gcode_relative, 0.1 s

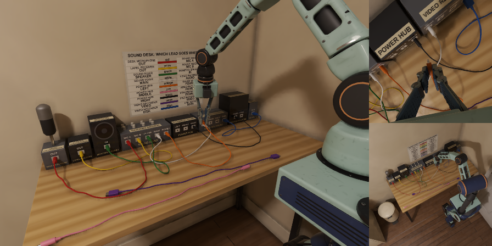R 589 42 117, 16 -7 -98, -36 -93 0, 12. Base. Camera -136 512 437, 83 -43 -36, -46 -89 -2

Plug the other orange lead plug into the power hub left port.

G91 G1 X8.7 Y21.0 Z-6.2 A0.1 B-0.1 C3.2 S0.2
